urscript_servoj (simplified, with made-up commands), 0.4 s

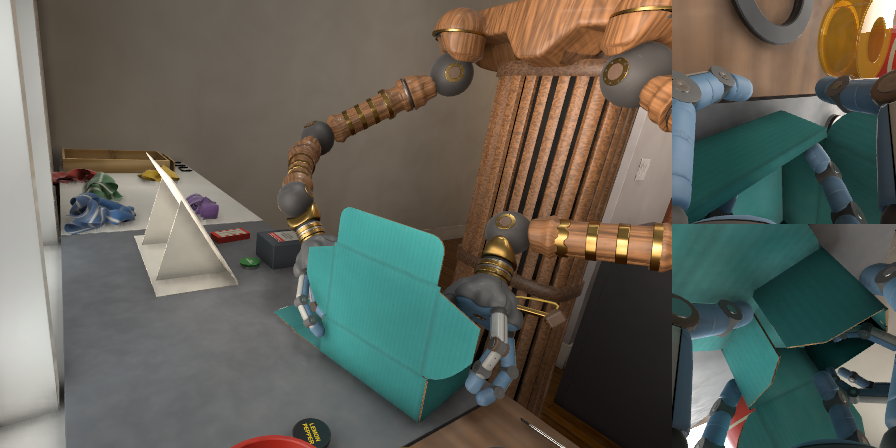R joints 41 60 -105 92 98 -47 -60, 609 59 916, -11 71 -69, -10 69 72, 92, tips 0 -52 179, 96 2 179, 0 60 179, -78 -1 179. L joints 70 66 -130 130 1 -86 -44, 576 306 933, 65 27 -72, 32 75 57, 88, tips 0 53 179, 53 0 179, 2 -54 179, -47 -2 178. Torso joints 476. Base. Camera 1061 598 1323, -57 -77 -29, -82 56 11
right: servoj([0.7215, 1.0435, -1.8287, 1.6037, 1.7141, -0.8269, -1.0515])
right: rq_move(134)
right: set_thumb([0.000, -0.052, 0.179])
right: set_index([0.096, 0.002, 0.179])
right: set_middle([0.000, 0.060, 0.179])
right: set_ring([-0.078, -0.001, 0.179])
left: servoj([1.2278, 1.1435, -2.2711, 2.2611, 0.0114, -1.4986, -0.7645])
left: rq_move(141)
left: set_thumb([0.000, 0.053, 0.179])
left: set_index([0.053, 0.000, 0.179])
left: set_middle([0.002, -0.054, 0.179])
left: set_ring([-0.047, -0.002, 0.178])
set_torso([0.476])
set_base([0.000, 0.000, 0.0000])

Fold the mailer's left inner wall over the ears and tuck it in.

right: servoj([0.7229, 1.0417, -1.8297, 1.6015, 1.7134, -0.8262, -1.0535])
right: rq_move(127)
right: set_thumb([0.000, -0.058, 0.181])
right: set_index([0.093, 0.002, 0.179])
right: set_ring([-0.074, -0.002, 0.179])
left: servoj([1.2970, 1.0974, -2.2626, 2.2739, -0.0248, -1.4931, -0.6724])
left: rq_move(159)
left: set_middle([0.003, -0.052, 0.179])
left: set_ring([-0.054, 0.001, 0.179])
set_base([0.000, 0.000, -0.0003])
